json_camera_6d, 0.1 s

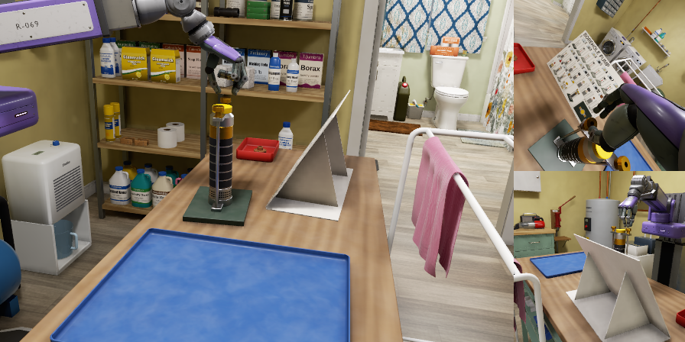R -78 -205 1137, -5 94 34, 98 -1 18, 25, tips 16 29 121, 23 70 123, 6 69 122, -8 31 77, -18 32 69. Base. Camera 503, 5 -94 -34
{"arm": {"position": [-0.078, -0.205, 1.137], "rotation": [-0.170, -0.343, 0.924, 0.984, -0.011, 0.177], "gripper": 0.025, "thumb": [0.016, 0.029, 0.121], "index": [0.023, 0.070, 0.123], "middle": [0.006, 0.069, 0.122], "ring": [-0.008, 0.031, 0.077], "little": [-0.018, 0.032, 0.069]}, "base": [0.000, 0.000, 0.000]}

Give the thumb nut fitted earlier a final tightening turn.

{"arm": {"position": [-0.079, -0.191, 1.143], "rotation": [-0.194, -0.343, 0.919, 0.980, -0.020, 0.199], "gripper": 0.034, "thumb": [0.015, 0.023, 0.122], "index": [0.024, 0.072, 0.123], "middle": [0.007, 0.071, 0.122], "ring": [-0.009, 0.031, 0.078], "little": [-0.018, 0.033, 0.070]}, "base": [0.000, 0.000, 0.000]}
